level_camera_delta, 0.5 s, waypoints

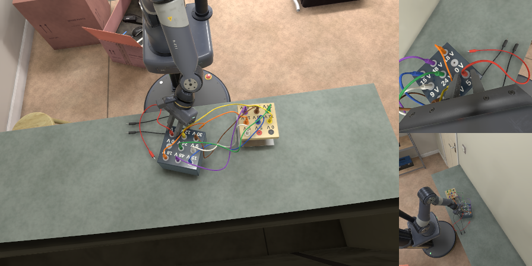R -159 847 341, -38 83 -41, -74 0 68, 26. Base. Camera 968, -7 93 36, 100 8 0

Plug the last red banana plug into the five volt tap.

R510440510498524470500 B500500500
